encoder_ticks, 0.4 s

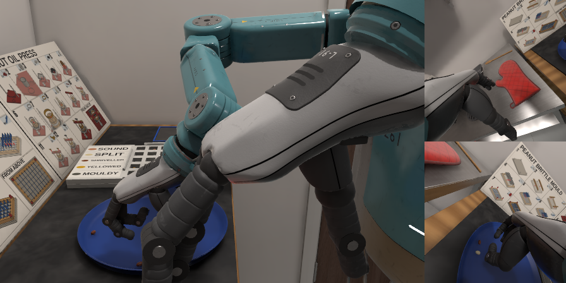R joints 96 23 -105 108 44 -87 109, 519 -81 47, 5 0 -100, 96 -28 5, 7, tips 18 32 106, 18 63 108, 7 44 74. L joints 78 56 -41 132 66 -106 60, 446 245 236, 0 0 -100, -100 0 0, 96, tips 15 12 123, 21 -106 124, 4 -106 125. Torso joints 280. Base. Camera 517 421 391, -20 -91 -35, -98 21 0
3139,2312,857,3282,2548,1061,3290,7,18,32,106,18,63,108,7,44,74,2933,2681,1582,3553,2798,839,2727,96,15,12,123,21,-106,124,4,-106,125,280,0,0,2048

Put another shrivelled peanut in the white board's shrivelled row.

3113,2262,854,3232,2539,1030,3331,7,18,31,106,18,63,108,7,44,74,2932,2682,1583,3552,2799,840,2727,96,15,12,123,21,-106,124,4,-106,125,280,0,0,2048
